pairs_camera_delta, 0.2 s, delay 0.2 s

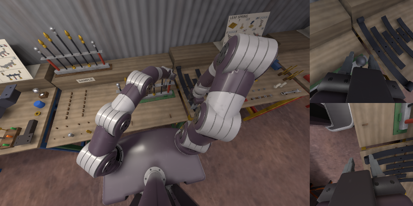R 247 7 708, 0 49 87, -18 -86 48, 46. L 134 -216 847, 33 -14 93, 86 45 -24, 45. Base. Camera 899, 0 -48 -88

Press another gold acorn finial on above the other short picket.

R: position x=+0 y=+0 z=+0 rotation rx=+0.0 ry=+0.1 rz=+0.0 | L: position x=-3 y=+0 z=-12 | base forward=+0 left=+0 turn_left=+0.0
